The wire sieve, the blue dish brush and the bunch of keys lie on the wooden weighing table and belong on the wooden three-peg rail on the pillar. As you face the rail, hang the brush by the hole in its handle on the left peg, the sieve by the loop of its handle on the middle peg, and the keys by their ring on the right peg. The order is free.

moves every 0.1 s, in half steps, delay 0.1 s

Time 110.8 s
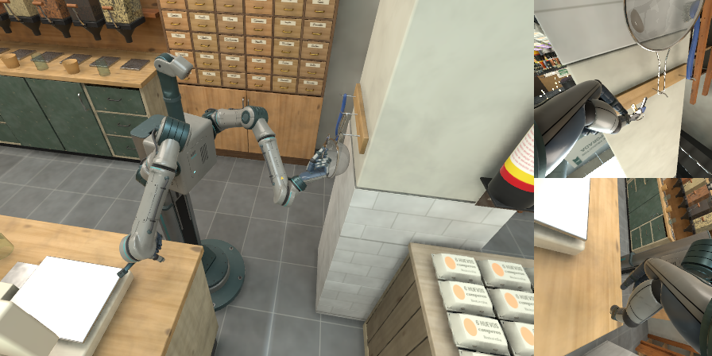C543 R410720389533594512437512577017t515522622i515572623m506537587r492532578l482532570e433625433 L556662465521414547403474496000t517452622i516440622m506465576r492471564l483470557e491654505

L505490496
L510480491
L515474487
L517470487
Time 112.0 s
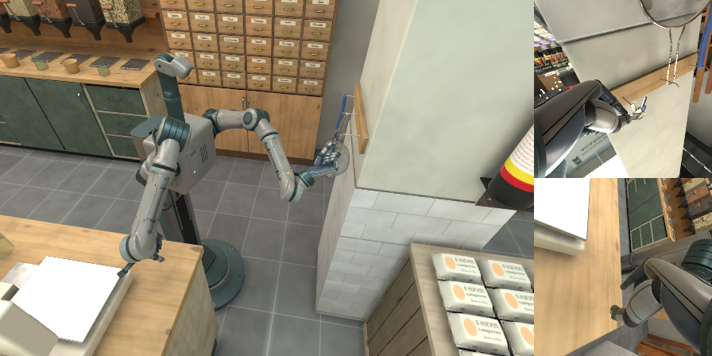C543 R410720389533594512437512577017t515522622i515572623m506537587r492532578l482532570e433625433 L562651460521414547403474496000t517452622i516440622m506465576r492471564l483470557e493656505

L504500499
L505502496
L507504494
L507504494
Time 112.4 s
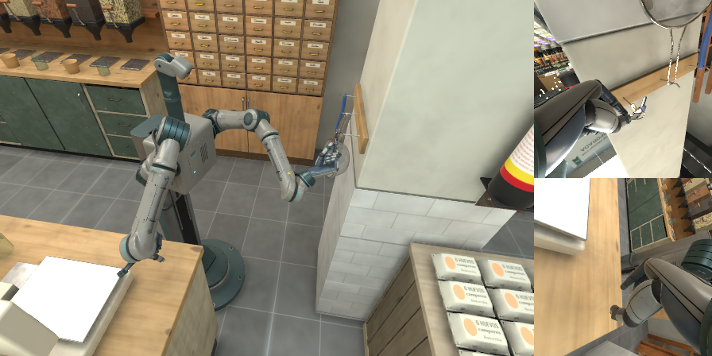C543 R410720389533594512437512577017t515522622i515572623m506537587r492532578l482532570e433625433 L562652460521414547403474496000t517452622i516440622m506465576r492471564l483470557e493657505

L510506497
L510508499
L512510499
L512510497
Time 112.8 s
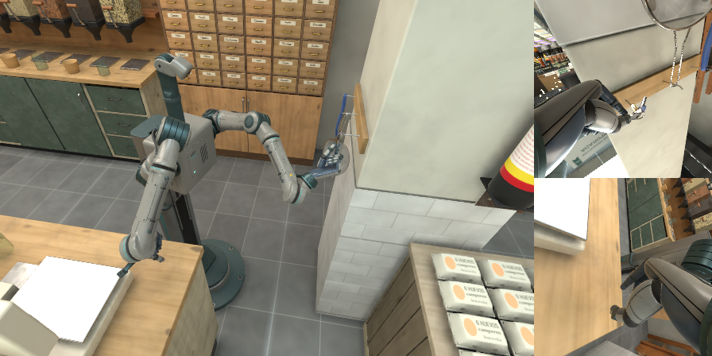C543 R410720389533594512437512577017t515522622i515572623m506537587r492532578l482532570e433625433 L565653459521414547403474496000t517452622i516440622m506465576r492471564l483470557e494661504

L512510497
L510508499
L512506499
L514502498
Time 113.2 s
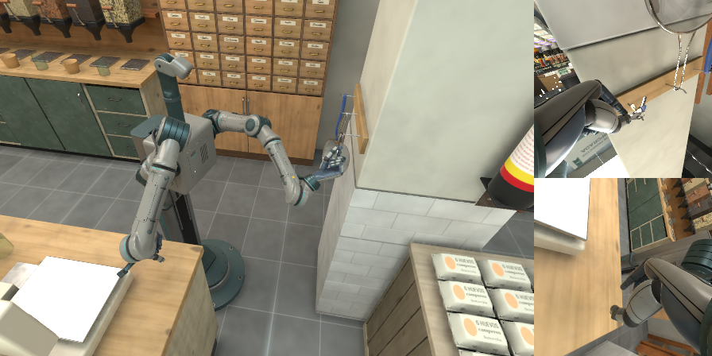C543 R410720389533594512437512577017t515522622i515572623m506537587r492532578l482532570e433625433 L567655459521414547403474496000t517452622i516440622m506465576r492471564l483470557e495663503

L514502498
L514502498
L513502496
L512506497
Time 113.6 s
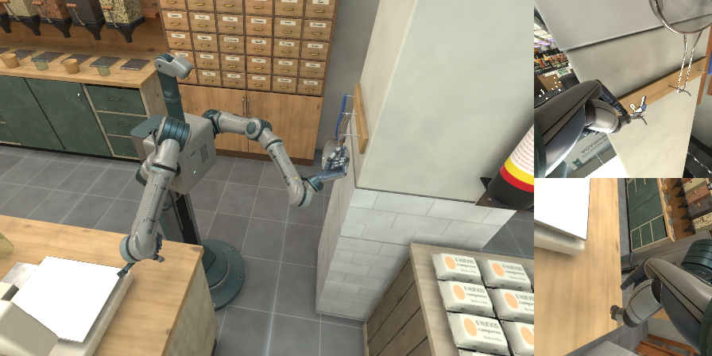C543 R410720389533594512437512577017t515522622i515572623m506537587r492532578l482532570e433625433 L570656458520414547403475496000t517452622i516440622m506465576r492471564l483470557e495666502

hold
L502502499
hold
hold
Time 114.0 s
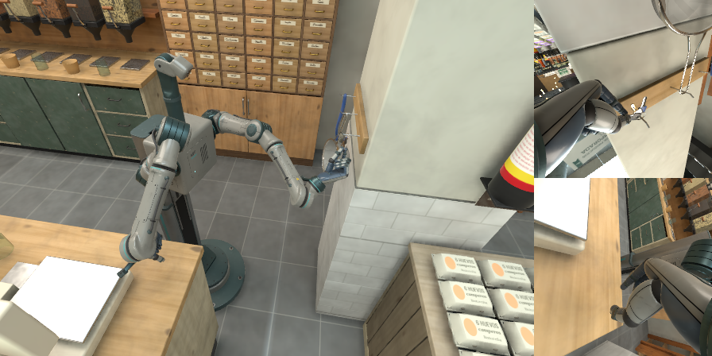C543 R410720389533594512437512577017t515522622i515572623m506537587r492532578l482532570e433625433 L571656458521414547403475496000t517452622i516440622m506465576r492471564l483470557e495669501

Lt499492496i501504499m500501498l500500501
Lt499497499i500501500m500500499r500500499
Lt500501500i500499500m501500500r501500500l501500500
Lt500503500i499497500m501500500r501500500l501500500
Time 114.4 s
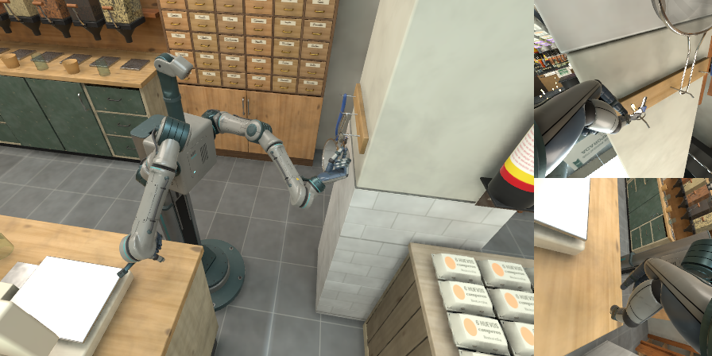C543 R410720389533594512437512577017t515522622i515572623m506537587r492532578l482532570e433625433 L571656458521414547403474496000t517453622i516439622m506464576r492471564l482470557e495669502

Lt499505500i499495501r499500500
Lt498522500i499485501m500500502r499499504l500499504
Lt498520500i500490501m500500507r499499506l500500505
Li500497500l500499509
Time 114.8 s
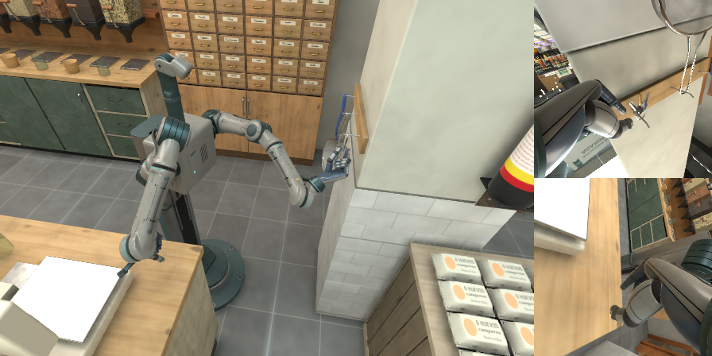C543 R410720389533594512437512577017t515522622i515572623m506537587r492532578l482532570e433625433 L571656458521414547403474496004t516466623i515428623m507464578r492470567l482469559e495669502

Li500503500m500499504r500500507l500500505
Lm500499503r499499507
Lm500499504l500499502
Li500501500r500499503l500498506
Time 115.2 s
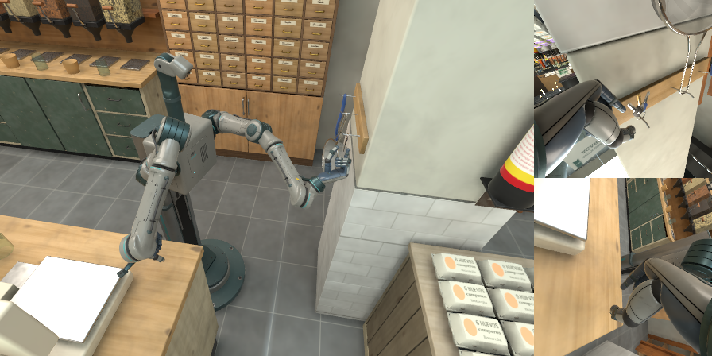C543 R410720389533594512437512577017t515522622i515572623m506537587r492532578l482532570e433625433 L571656458521414547403474496013t515475622i515429623m507464584r491470575l482469565e495669502

hold
Lr500500501e506506507
Le515516515
Le518522518
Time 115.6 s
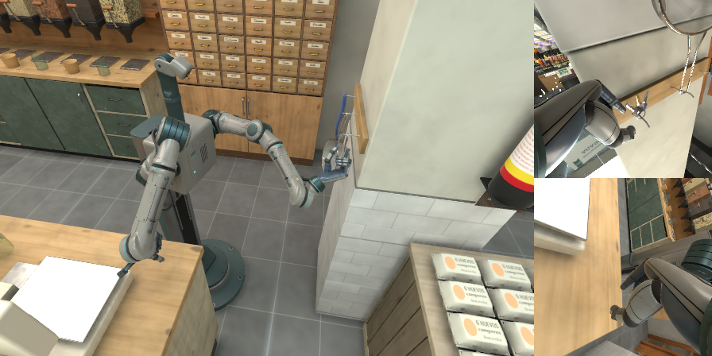C543 R410720389533594512437512577017t515522622i515572623m506537587r492532578l482532570e433625433 L571656458521414547403474496013t515475622i515430623m507463587r491469578l482468570e496669502

L502500499500500500500e517528516
Le515528515
Le512528513
Le512534513
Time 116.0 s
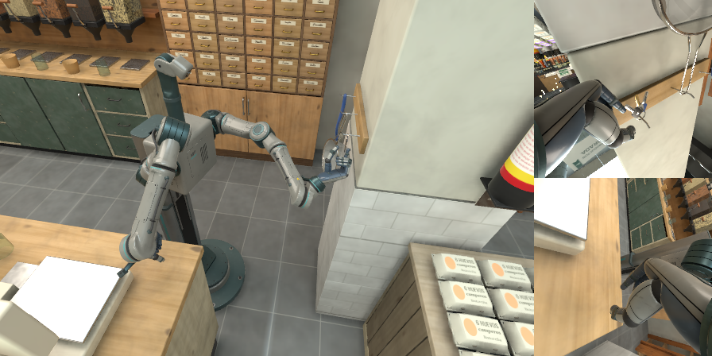C543 R410720389533594512437512577017t515522622i515572623m506537587r492532578l482532570e433625433 L571656458521415548404474496013t515475622i515430623m507463587r491469578l482468570e500675505

L501500502e513536515
Le510534512
L500500500e506538507
Le503538503
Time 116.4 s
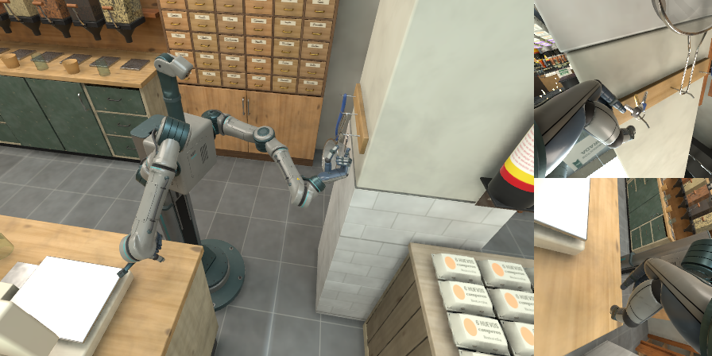C543 R410720389533594512437512577017t515522622i515572623m506537587r492532578l482532570e433625433 L571656458521415548404474496013t515475622i515430623m507463587r491469578l482468570e502682508

Re497504505 Le501538502
Le498540499
Le495536497
L500504500e493538496
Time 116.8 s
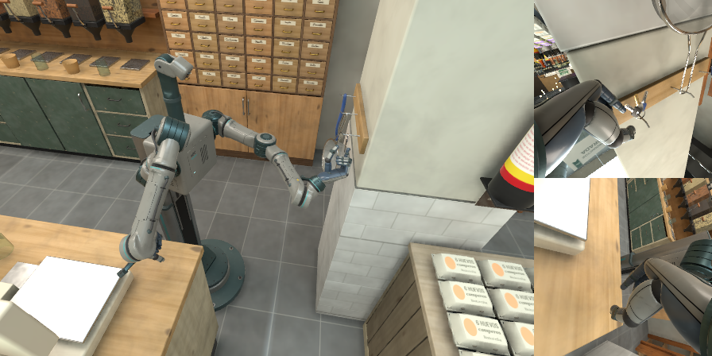C543 R410720389533594512437512577017t515522622i515572623m506537587r492532578l482532570e432625434 L571656458521415548404474496013t515475622i515430623m507463587r491469578l482468570e502690508

L498516492e489530489
L493532483
L489544474
L484552471
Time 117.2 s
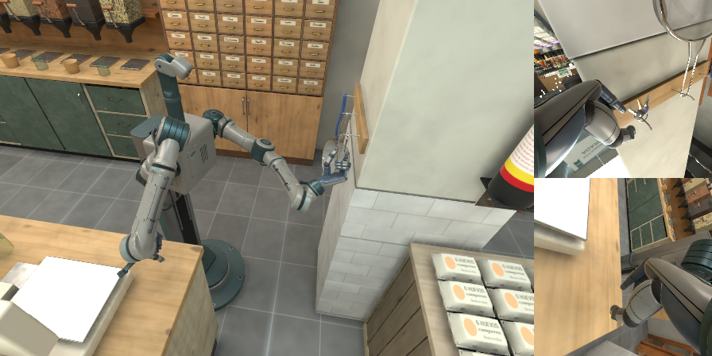C543 R410720389533594512437512577017t515522622i515572623m506537587r492532578l482532570e432625433 L570661456521414547403474496013t515475622i515430623m507463587r491469578l482468570e500696505

L475556472
L464554475499500502500
L444550478499498502500
L427546483498494501500
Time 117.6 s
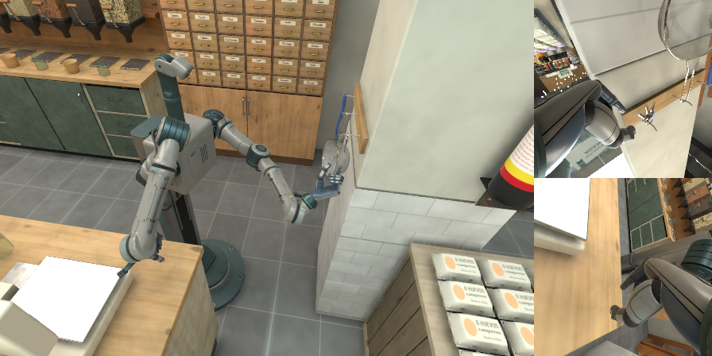C543 R410720389533594512437512577017t515522622i515572623m506537587r492532578l482532570e432625433 L564672450521415547404473496013t515475622i515430623m507463587r491469578l482468570e495699500

L425536492499496496500e494536502
L436526501498498494500e500538515
L466518512499500498500
L490512517502504501500
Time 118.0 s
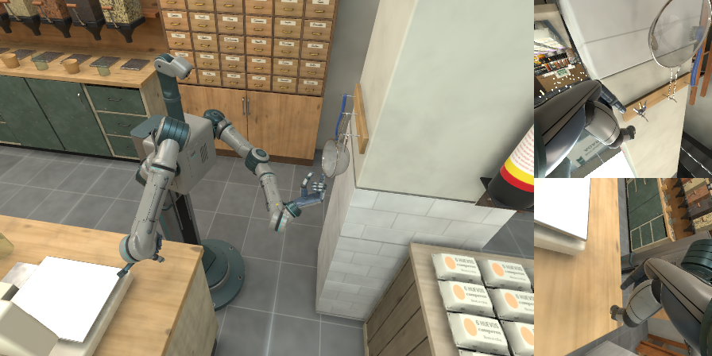C543 R410720389533594512437512577017t515522622i515572623m506537587r492532578l482532570e432625433 L550680448519415548403475495013t516475622i515430623m507463587r491469578l482468570e494706501

L499504513
hold
L500498500
hold
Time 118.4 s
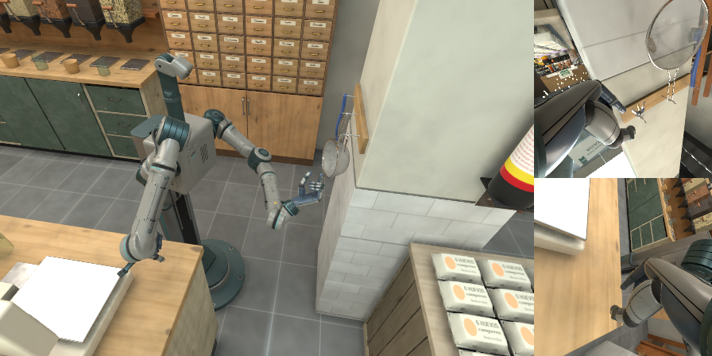C543 R410720389533594512437512577017t515522622i515572623m506537587r492532578l482532570e432625433 L549681450521414547404474496013t516475622i515430623m507463587r491469578l482468570e496709506

hold
hold
L500500500
hold
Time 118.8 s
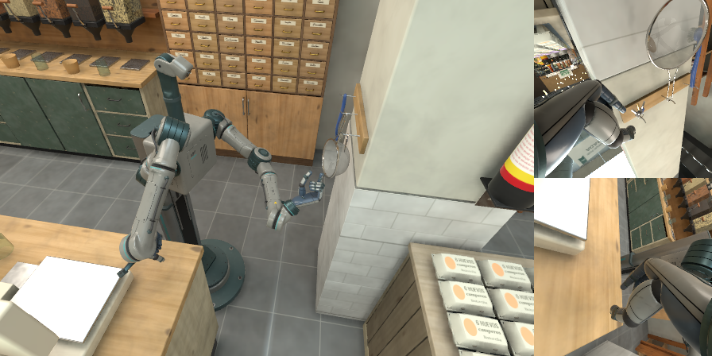C543 R410720389533594512437512577017t515522622i515572623m506537587r492532578l482532570e432625433 L549681450521414547403474496013t516475622i515430623m507463587r491469578l482468570e496709506

hold
hold
hold
hold
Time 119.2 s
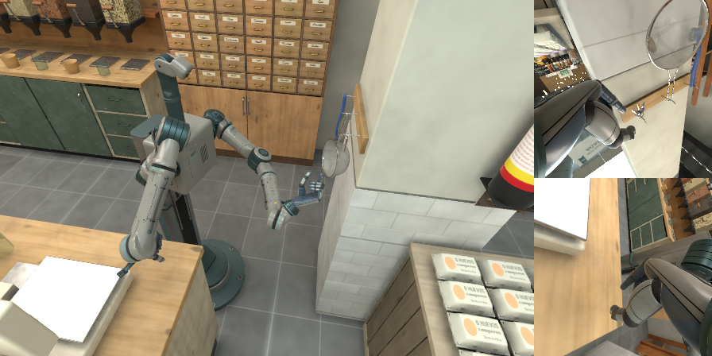C543 R410720389533594512437512577017t515522622i515572623m506537587r492532578l482532570e432625433 L549681450521414547403474496013t516475622i515430623m507463587r491469578l482468570e496709505

hold
hold
hold
hold
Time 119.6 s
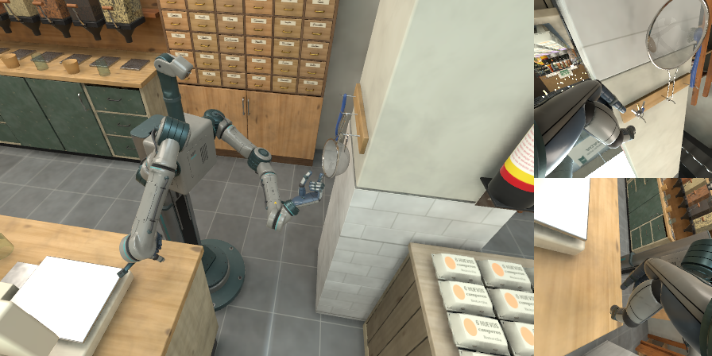C543 R410720389533594512437512577017t515522622i515572623m506537587r492532578l482532570e432625433 L549681450521414547403474496013t516475622i515430623m507463587r491469578l482468570e496709505

done
